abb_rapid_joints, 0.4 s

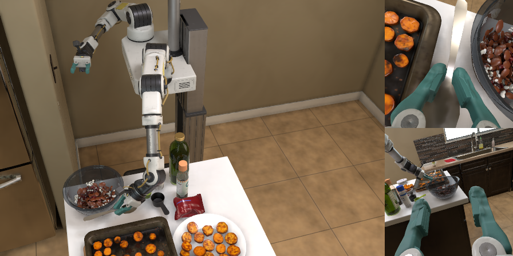R joints 80 106 63 131 2 25 55, 370 4 265, 21 97 8, 98 -21 5, 48. L joints 74 74 -4 63 -113 -52 -121, 322 677 102, 71 1 -70, 2 -100 0, 7. Torso joints 865. Camera 370 1631 1346, -23 -70 -67, -96 28 3
T_ROB_R: MoveAbsJ [80.1,105.9,63.5,130.7,1.9,25.1,55.0], vmax, fine, tool0;
T_ROB_R: g_MoveTo 48.0;
T_ROB_L: MoveAbsJ [73.6,73.9,-4.0,62.7,-112.9,-52.1,-121.5], vmax, fine, tool0;
T_ROB_L: g_MoveTo 7.1;
Set_torso [864.6];

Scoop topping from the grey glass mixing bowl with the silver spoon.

T_ROB_R: MoveAbsJ [63.0,119.0,65.2,121.7,2.2,19.9,52.1], vmax, fine, tool0;
T_ROB_R: g_MoveTo 44.0;
T_ROB_L: MoveAbsJ [69.8,51.1,-5.4,89.7,-109.4,-46.7,-115.5], vmax, fine, tool0;
T_ROB_L: g_MoveTo 0.0;
